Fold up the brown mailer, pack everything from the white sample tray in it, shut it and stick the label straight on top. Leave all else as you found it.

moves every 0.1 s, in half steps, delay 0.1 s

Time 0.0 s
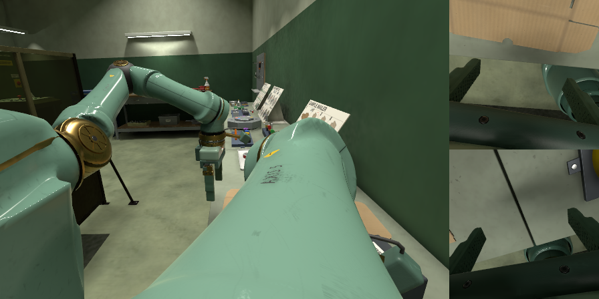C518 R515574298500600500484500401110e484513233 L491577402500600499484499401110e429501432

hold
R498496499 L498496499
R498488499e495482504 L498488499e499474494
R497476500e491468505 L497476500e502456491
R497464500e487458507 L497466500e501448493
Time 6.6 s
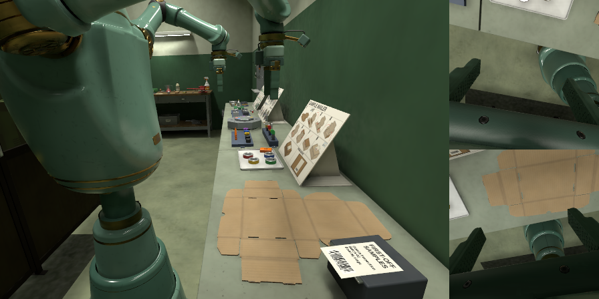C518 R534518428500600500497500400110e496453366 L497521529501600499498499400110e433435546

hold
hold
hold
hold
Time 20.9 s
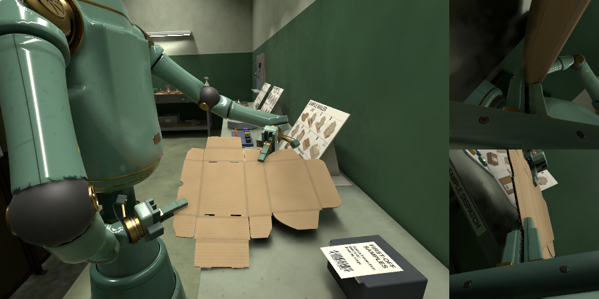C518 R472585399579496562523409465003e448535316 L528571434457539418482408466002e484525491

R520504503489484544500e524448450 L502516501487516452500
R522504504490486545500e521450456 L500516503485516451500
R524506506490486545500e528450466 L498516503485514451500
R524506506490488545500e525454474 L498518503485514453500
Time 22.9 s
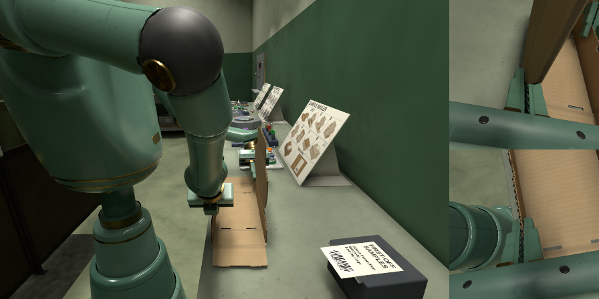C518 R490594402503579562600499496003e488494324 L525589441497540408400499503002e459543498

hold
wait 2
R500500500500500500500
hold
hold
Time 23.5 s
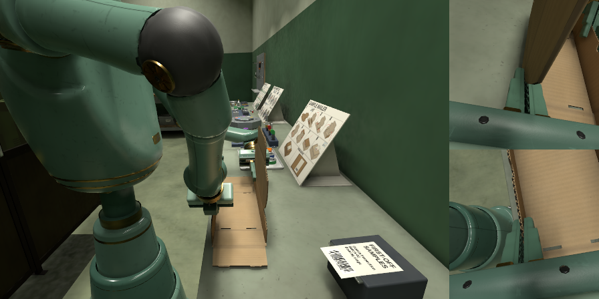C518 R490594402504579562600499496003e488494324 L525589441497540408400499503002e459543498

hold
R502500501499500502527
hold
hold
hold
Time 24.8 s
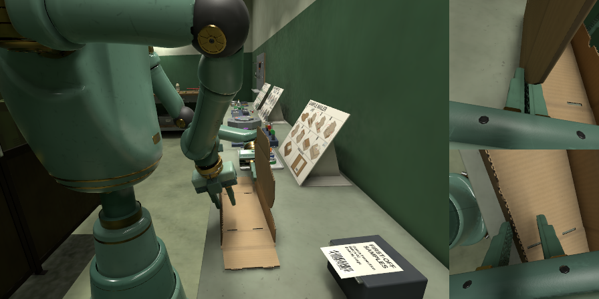C518 R501591405532593517595469493033e498485353 L526589441498540408400500502002e458543498

R529528502e494538495
R518518496e495524491
Re498512496
hold
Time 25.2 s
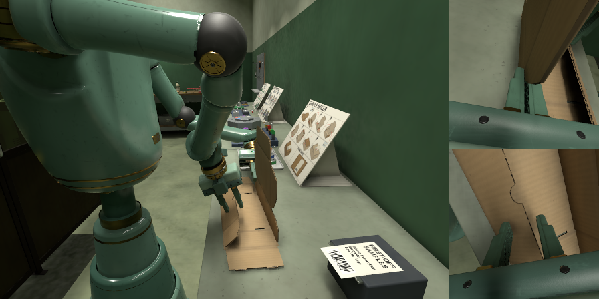C518 R505595406535593511594465494033e498490353 L526589441498540408400500502002e458543498

hold
R479472484490502510500e501486483
R450442469481502521495e499472462
R429438451482500529500e492480435
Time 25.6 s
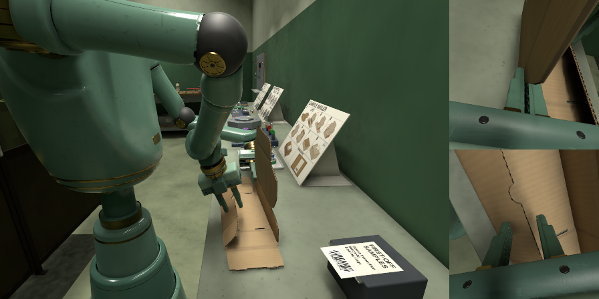C518 R502591404531595506595469495033e498487349 L526589441498540408400500502002e458543498

R415452437488500531492e480500411
R404476431494500521500e464540396
R401498431498500509500e452562402
R409512438e445564417
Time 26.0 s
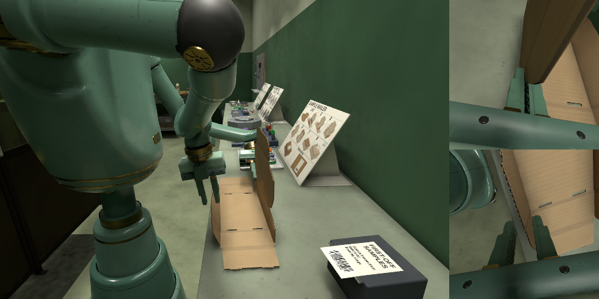C518 R483583391514599500599486496023e491493329 L526589441498540408400500502002e459544498

R425522447e438566430
R457562464e440578454 L496508499
R493596479499502502531e449578478
R541576489e476540494
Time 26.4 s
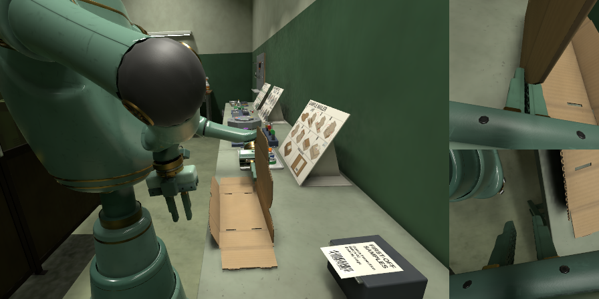C518 R471589381514599500599486496023e482504319 L526589440498540408400500502002e459543498

R578534494500500500519e503496502
R579508506e519482512
R564500519e523486523
R550500534
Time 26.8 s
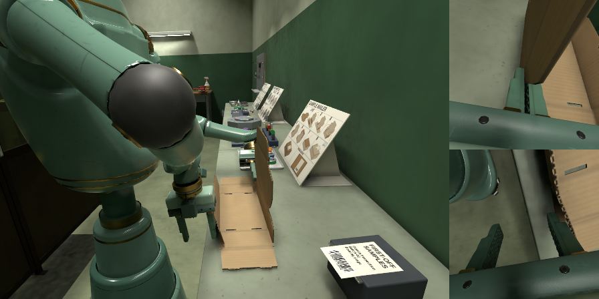C518 R485600381513599499599487496060e482507321 L526589441498540408400500502002e458543498

R544498544500500500500
R533496548499500507500
R524494554500500513492
R512496557
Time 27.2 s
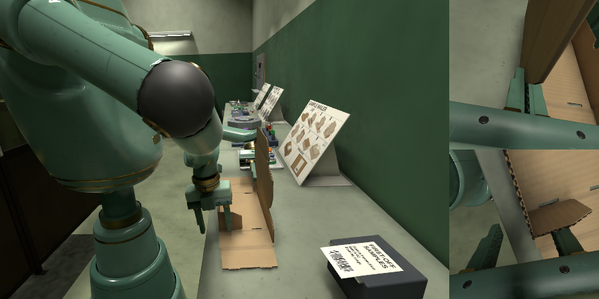C518 R492599388511599499599489496060e486507328 L526589440498540408400500502002e459543498

R499496557502498504486
R488498549
R482498537500500500471
R487500520
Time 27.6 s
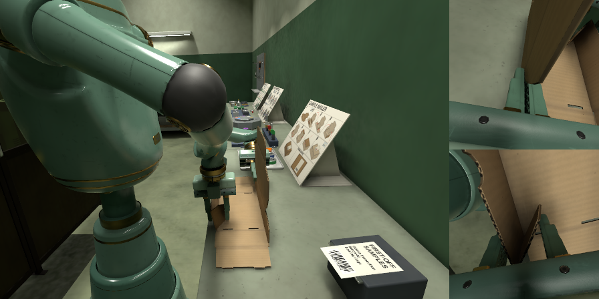C518 R492599401506600499600494496023e489508340 L526589440498540408400500503002e459543498

R495500506500500500497
hold
hold
hold
R505470496500500500521
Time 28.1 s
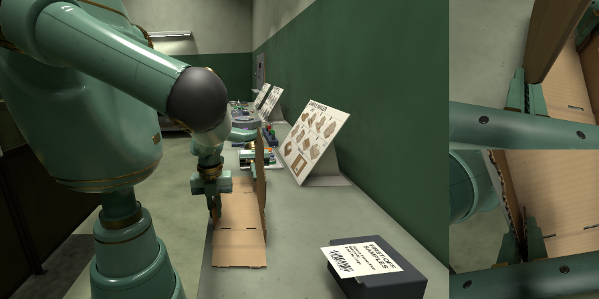C518 R491599402507600499600493495009e489508340 L526589440497540408400500503002e459543498

R512440491
R519424482
R525426471504498501497
R532448459524498501500
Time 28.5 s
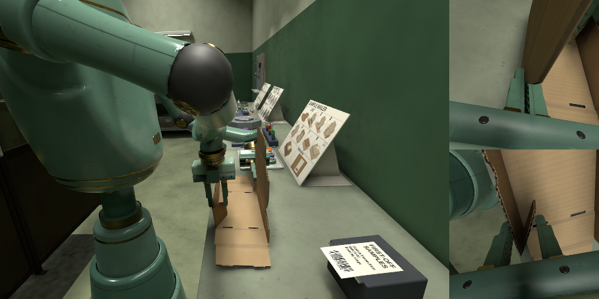C518 R494586400507600499600493496030e491501337 L526589440498540408400500502002e459543498

R542474446547498501492
R550488432560498501500
R555492426561498499490
R558496431557500498500
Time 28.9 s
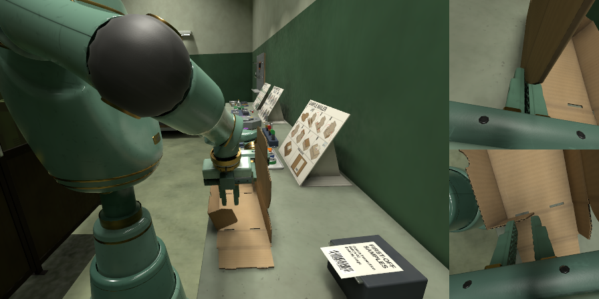C518 R504581386505593538600496495010e475497307 L526589440498540408400500502002e459543498

R563502435553502500497
R571510441550502504500e443558482
R578518444554502506500e462586513
R579528460546504505500e495584546
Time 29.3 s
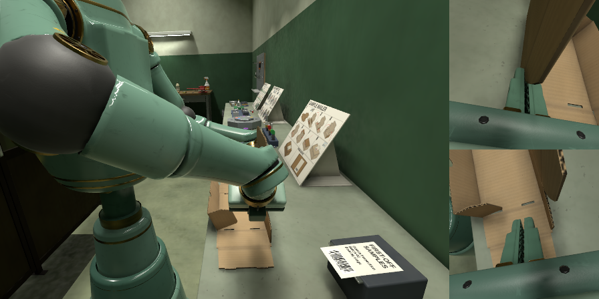C518 R517582375503575566600501494003e466502301 L526589440498540409400500502002e459543498

R582536485529506505500e522576573
R559544512512506504500e525564575
R519548535504506505500e514546557
R481540538498506506500
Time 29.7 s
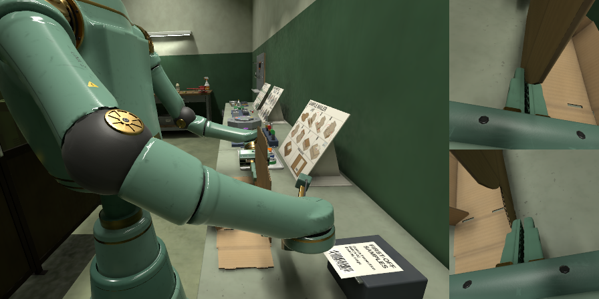C518 R531591375503561579599507491003e468521317 L526589440498540409400500503002e459543498

R448528531495510509500
R437516522491514515500
R434510520487518520500
R446508531480524520500
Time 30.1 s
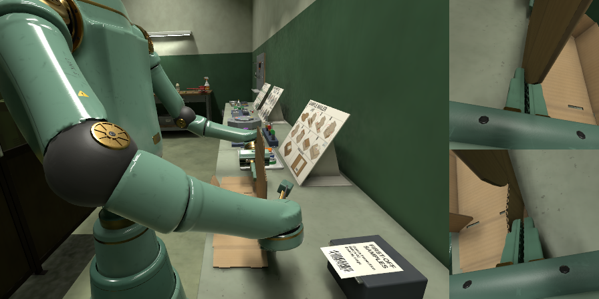C518 R521595379504565575597514483003e464521313 L526589440497540409400500503002e459543498

R455508546471528521500
R471502554468532518500
R489498550472532514500
R499498547473532512500e547482534
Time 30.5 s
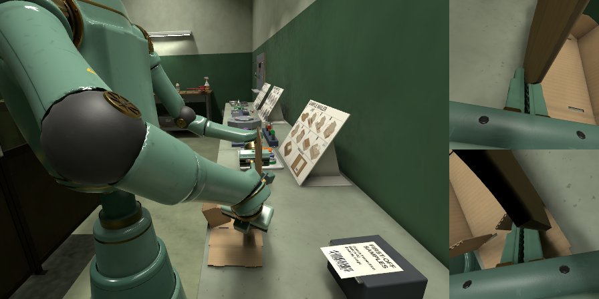C518 R512596390510581557587521455003e471511311 L526589440497540408400500503002e459543498

R515500547471542511500e535508547
R537500547468554508500e535522563
R545498540469560504500
R540498523472560501500
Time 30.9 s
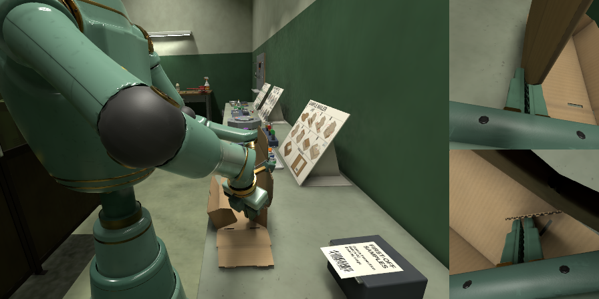C518 R518597399521592533564513424003e478515323 L526589441498540409400500502002e458543498

R528498509477558500500
R514498501480554500500
R507500498486538499500
R504500498493518499500
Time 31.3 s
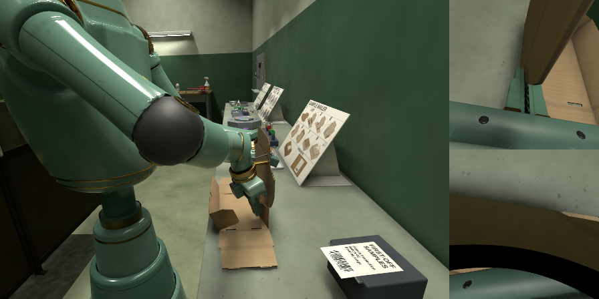C518 R521596401529595511532500405003e481518332 L526589440498541409400500502002e458543498

hold
hold
R484464485502520481507
R466430469505540458533
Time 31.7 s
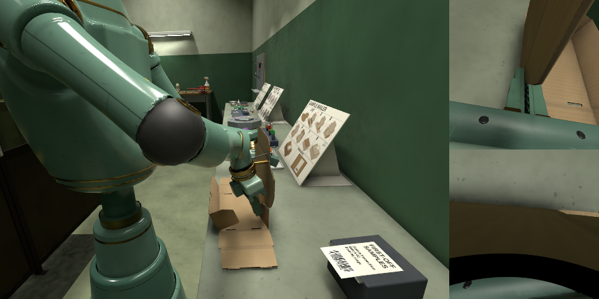C518 R520594399534594508526499403010e480518331 L526589441498540409400500502002e458543498

R454438452506546444500
R453472446507544442500
R474518462506528446500e439552491
R498554483500512457500e465540516
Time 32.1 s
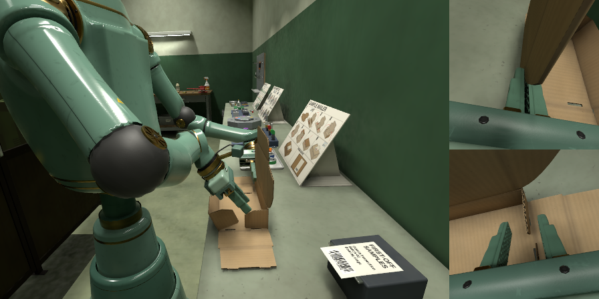C518 R512586391566575498498499400036e470525323 L526589440498541409400500502002e459543498

R515558497498502476500
R524544498500500490491
R531530499
R532522497500498500491
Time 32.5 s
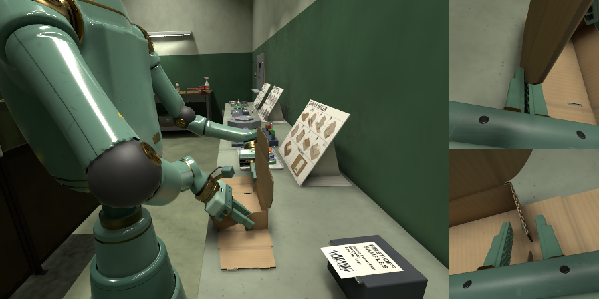C518 R517596390577564496495500400027e466530327 L526589440498541409400500502002e459543498

R518520496
hold
R497510498498500499500
hold
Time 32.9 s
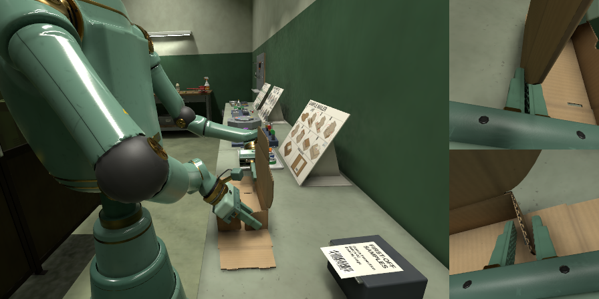C518 R520597390576565497496500400022e468529328 L526589440498541409400500502002e459543498

hold
R500506497
R504506498
R507506498
R508506499
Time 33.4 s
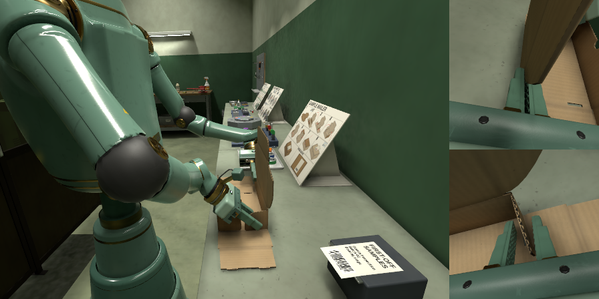C518 R521598390576565497496500400022e468529328 L526589440498541409400500502002e459543498

hold
hold
R501500498
R500496500e504496501
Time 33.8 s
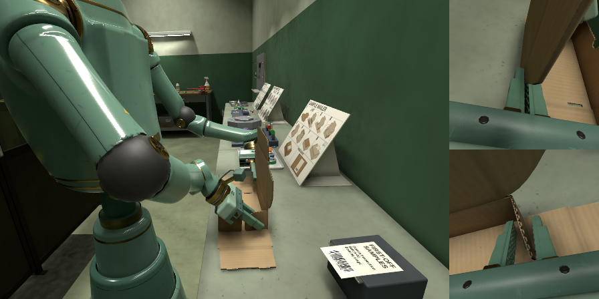C518 R522598390576565497496500400022e468529328 L526589440498541409400500502002e459543498

hold
R500498500501500498478
R500500500500500500500
hold
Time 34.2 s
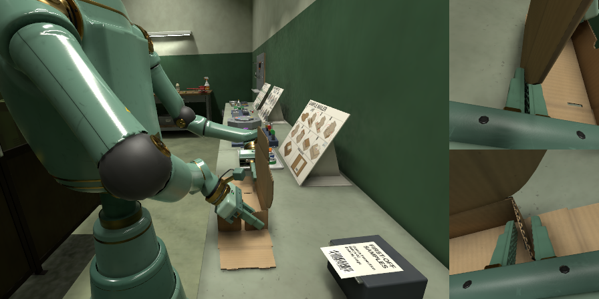C518 R522597390576565497496500400002e469529328 L526589440498541409400500502002e459543498

hold
R501502496
R501504496
R501508496 L496508502500502500522
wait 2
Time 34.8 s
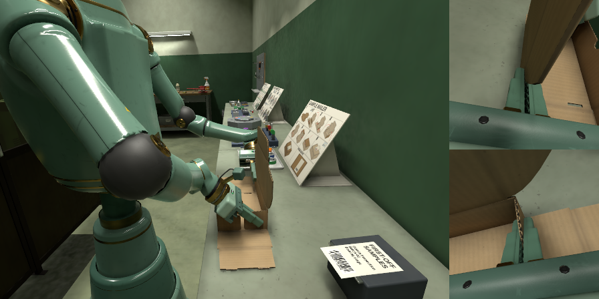C518 R522597390576564497497500400002e469529328 L525590440497541409400500503024e459543498

hold
L501498506503500500500
L504500541510496500500
L506504578517492501500
